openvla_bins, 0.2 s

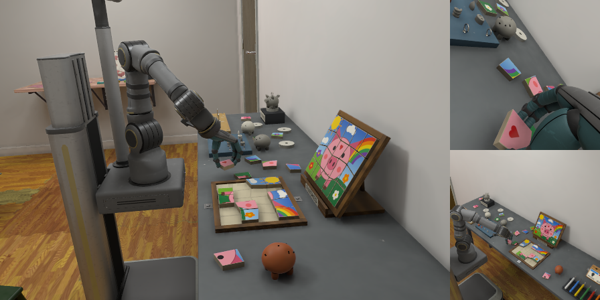R 4 36 1015, 4 94 35, 91 -18 38, 35, tips 13 14 104, 20 63 105, 6 62 105. Base. Camera 420, -5 -94 -33

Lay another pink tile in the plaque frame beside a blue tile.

137 134 111 131 179 146 66 128 128 128 128 128 128 128 128 128 128 128 128
